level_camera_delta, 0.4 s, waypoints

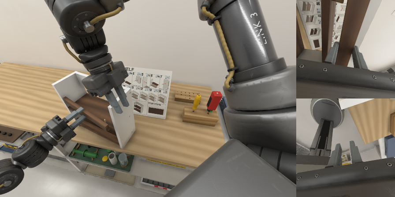R -80 272 266, 30 94 -17, 49 0 87, 22. L -290 418 365, 56 -7 83, -4 -100 -6, 35. Base. Head -33 42. Camera 632, 0 67 74, 100 0 0

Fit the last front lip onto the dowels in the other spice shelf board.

R499500500500500500500 L504498508500492500490 B500500500 E503500
